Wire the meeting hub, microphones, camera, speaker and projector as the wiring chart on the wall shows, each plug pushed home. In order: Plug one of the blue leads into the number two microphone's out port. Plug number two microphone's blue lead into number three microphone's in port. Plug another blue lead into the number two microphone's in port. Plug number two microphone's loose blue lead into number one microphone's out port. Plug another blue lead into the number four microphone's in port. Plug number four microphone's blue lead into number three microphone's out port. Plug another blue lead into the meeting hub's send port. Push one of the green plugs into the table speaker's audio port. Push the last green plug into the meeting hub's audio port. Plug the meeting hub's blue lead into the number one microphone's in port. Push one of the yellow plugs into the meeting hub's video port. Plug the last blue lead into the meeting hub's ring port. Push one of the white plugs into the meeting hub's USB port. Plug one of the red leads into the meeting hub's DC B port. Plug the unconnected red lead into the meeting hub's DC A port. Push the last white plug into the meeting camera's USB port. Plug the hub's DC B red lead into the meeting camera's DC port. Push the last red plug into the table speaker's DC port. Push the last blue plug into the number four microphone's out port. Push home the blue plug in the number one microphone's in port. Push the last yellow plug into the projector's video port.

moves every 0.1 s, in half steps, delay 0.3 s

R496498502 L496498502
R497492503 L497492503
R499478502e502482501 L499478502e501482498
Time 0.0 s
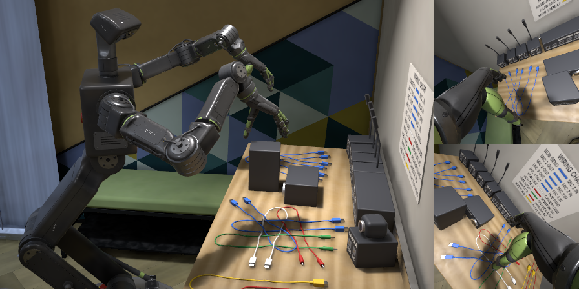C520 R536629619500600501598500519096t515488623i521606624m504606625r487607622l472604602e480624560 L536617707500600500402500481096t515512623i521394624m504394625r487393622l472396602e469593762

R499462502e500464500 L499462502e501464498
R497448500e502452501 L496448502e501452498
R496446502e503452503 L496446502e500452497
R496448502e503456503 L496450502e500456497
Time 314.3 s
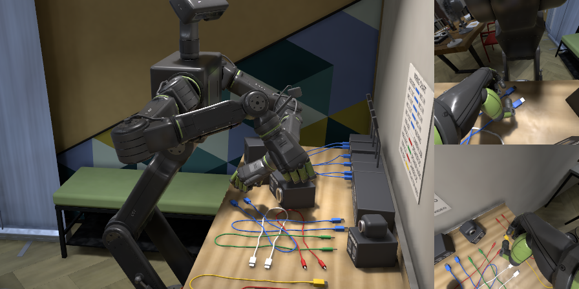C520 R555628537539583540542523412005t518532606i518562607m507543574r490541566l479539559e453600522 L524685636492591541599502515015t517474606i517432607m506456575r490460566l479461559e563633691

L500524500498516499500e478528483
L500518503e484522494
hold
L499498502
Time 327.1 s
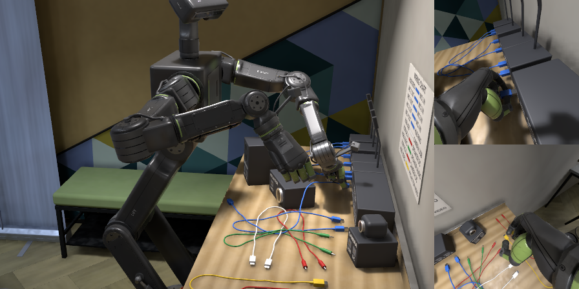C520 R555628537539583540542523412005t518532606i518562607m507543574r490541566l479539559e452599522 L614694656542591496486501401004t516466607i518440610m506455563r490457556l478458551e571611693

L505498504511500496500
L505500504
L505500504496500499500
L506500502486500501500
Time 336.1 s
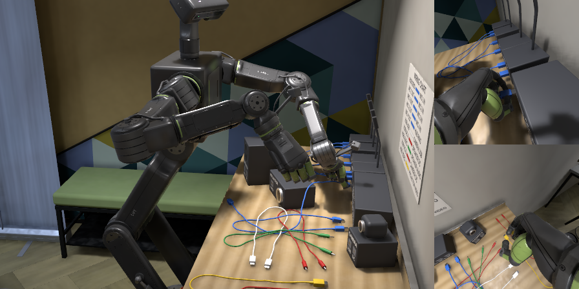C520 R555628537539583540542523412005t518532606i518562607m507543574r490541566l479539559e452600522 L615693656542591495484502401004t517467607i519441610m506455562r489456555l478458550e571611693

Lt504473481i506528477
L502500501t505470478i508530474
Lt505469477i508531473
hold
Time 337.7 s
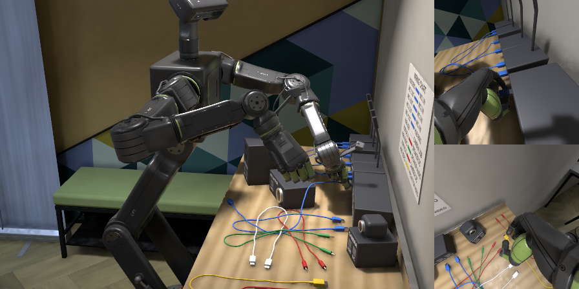C520 R555628537539583540542523412005t518532606i518562607m507543574r490541566l479539559e453600522 L616693655542591498490502401002t514464605i518438610m506455563r489456556l477458551e570612691

hold
hold
L502496504
L499496504
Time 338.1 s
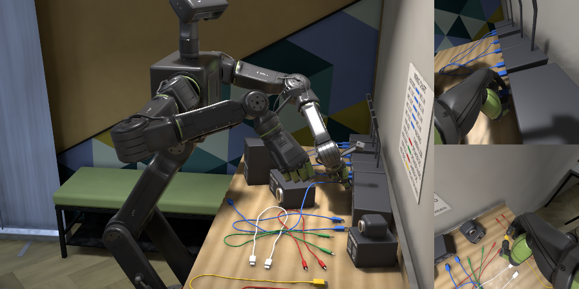C520 R555628537539583540542523412005t518532606i518562607m507543574r490541566l479539559e453600522 L617693655542591498490502401002t513463605i518438610m506455563r489456556l477458551e570612690

hold
L499496504
hold
hold
L500494503507500498500
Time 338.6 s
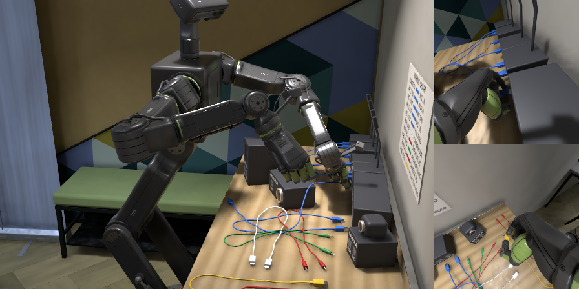C520 R555628537538583540542523412005t518532606i518562607m507543574r490541566l479539559e452600522 L616693655542591498490502401002t514463605i518438610m506455563r489456556l477458551e571612691

L500494503513500498500
L502494504517500496500
L503496505518500497500
L503498505515500497500
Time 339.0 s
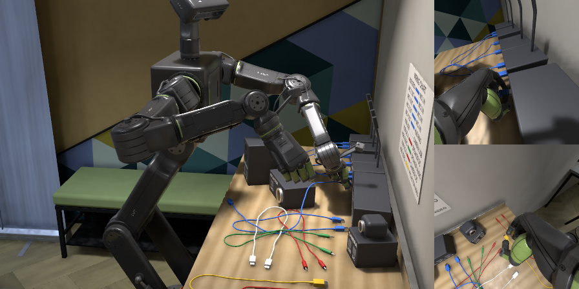C520 R555628537539583540542523412005t518532606i518562607m507543574r490541566l479539559e452600522 L616693655543590501490505401002t514463605i518438610m506455563r489456556l477458551e570612690

L503500505e492516491
L503500505494500500500e501514514
L503500503482500503500
L503500500473500503500
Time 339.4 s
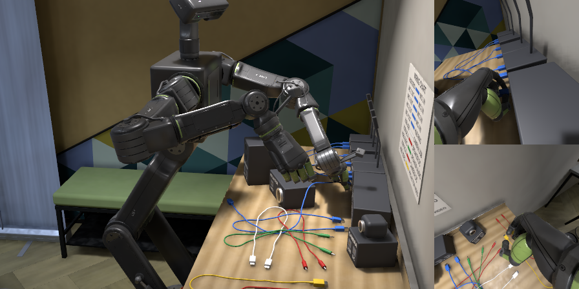C520 R555628537539583540542523412005t518532606i518562607m507543574r490541566l479539559e452600522 L617693655544589510490516402002t514463604i518437610m506455563r489456556l477458551e568614684

L503498500470502504500
L503494500475502505500
L503492500480500504500
L503494500494500500500
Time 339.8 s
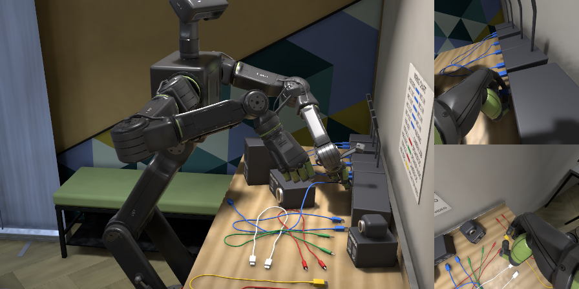C520 R555628537539583540542523412005t518532606i518562607m507543574r490541566l479539559e453600522 L617693655543590498490502401002t514463605i518437610m506455563r489456556l477458551e570615690

L503494500507500498500
L503494500513500498500
L503496500511500496500
L504496501507502498500
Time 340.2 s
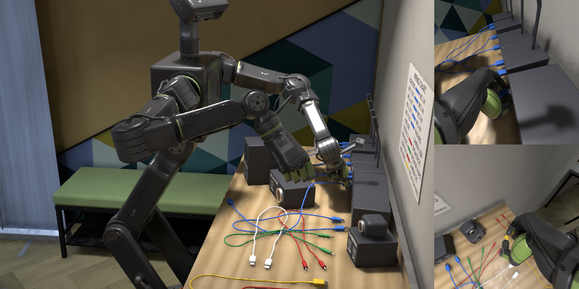C520 R555628537538583540542523412005t518532606i518562607m507543574r490541566l479539559e452600522 L617693655541591491490495401002t514463606i518437610m506455563r489456556l477458551e571613696

hold
hold
hold
hold
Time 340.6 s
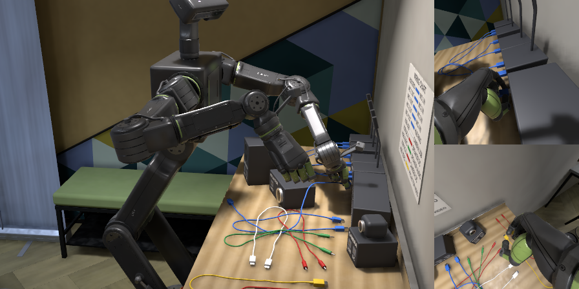C520 R555628537539583540542523412005t518532606i518562607m507543574r490541566l479539559e452600522 L617693655542591497489502401002t514463605i518437610m506455563r489456556l477458551e570614692

L502496501498506499500t504485491i504522488
L500498503498514499500t500501500i500501500
Lt500502500i500498500
L500498500500506500500t500504500i499495500
Lt501507501i499494499m500501503r500501502l500500501
